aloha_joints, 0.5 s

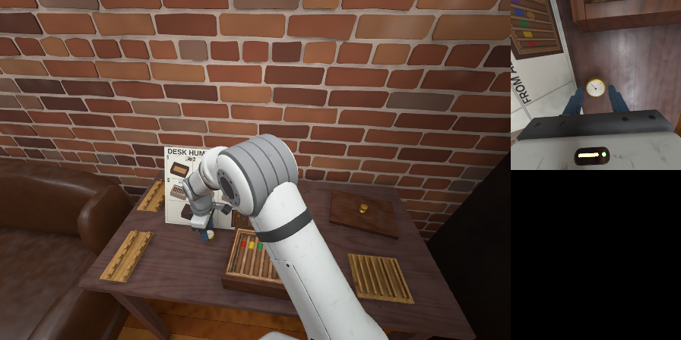R joints -55 43 94 0 44 137, 397 473 40, 0 -1 -100, -99 -14 0, 47. Torso joints 445. Base. Camera 6 175 707, 74 22 -64, 29 -96 0
[-0.953, 0.742, 1.635, -0.003, 0.770, 2.386, 0.42, 0.445, 0.000, 0.000, 0.000]

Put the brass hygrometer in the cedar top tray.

[-0.953, 0.776, 1.635, -0.003, 0.735, 2.385, 0.42, 0.445, 0.000, 0.000, 0.000]
